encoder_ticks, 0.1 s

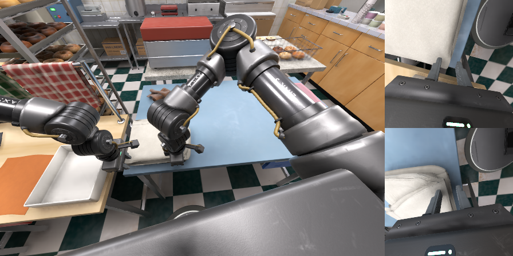R joints 104 -5 -114 123 -66 -8 133, 377 -18 903, 14 1 -99, -98 14 -14, 35. L joints 108 26 -125 134 -58 -15 -88, 409 195 902, 14 -5 -99, -98 14 -14, 34. Torso joints 733. Base. Head -14 52. Camera 124 -18 1422, 60 -15 -78, -25 -97 0
3231,1995,756,3445,1298,1955,3557,35,3272,2346,621,3570,1389,1882,1050,34,733,0,0,2048,1885,2636

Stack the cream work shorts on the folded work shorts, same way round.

3252,1999,774,3459,1292,1977,3572,35,3298,2348,632,3584,1382,1907,1064,34,733,0,0,2048,1885,2636
